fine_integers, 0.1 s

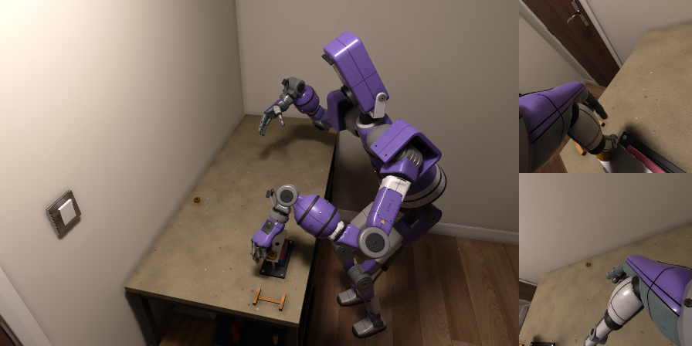R 394 -296 266, 30 81 -51, 73 -54 -42, 96, tips 15 -12 123, 21 106 124, 4 106 125, -13 107 122. L 575 250 89, 1 0 -100, -86 -51 -1, 19, tips 19 -26 124, 15 -75 126, 6 -43 74, -10 -40 66. Base. Camera 744 1070 975, -17 -81 -56, -97 24 -5
39357,-29568,26646,-20860,-7646,-8257,9600,1493,-1202,12307,2112,10564,12424,394,10632,12533,-1255,10667,12163,57476,24968,8925,-27264,15544,-73,1857,1872,-2578,12359,1536,-7547,12574,625,-4323,7399,-994,-3999,6559,0,0,0

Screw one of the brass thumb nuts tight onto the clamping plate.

39294,-29556,26670,-20858,-7646,-8264,9600,1492,-1200,12307,2112,10562,12425,393,10631,12533,-1256,10666,12164,55813,25484,8826,-27279,15549,21,2949,1433,-1431,12455,1533,-7542,12572,625,-4327,7413,-1019,-4007,6527,-23,0,5
